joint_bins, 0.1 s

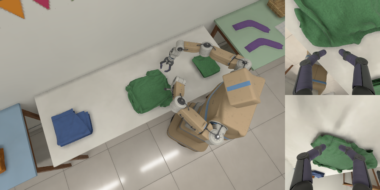R joints 79 16 -80 39 -65 4 -61, 571 -179 71, 21 37 -91, -97 19 -15, 34, tips 0 -26 146, 0 25 146. L joints 96 -11 -112 71 -67 14 -68, 381 5 77, -4 -5 -100, 47 -88 2, 34, tips 0 25 146, 0 -25 147. Torso joints 497. Base. Camera 348 564 1512, 18 -28 -94, -87 -49 -2

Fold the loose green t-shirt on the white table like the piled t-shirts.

130 118 121 103 128 143 127 69 128 128 128 128 128 128 127 126 126 125 128 129 125 69 128 128 128 128 128 128 128 128 128 128
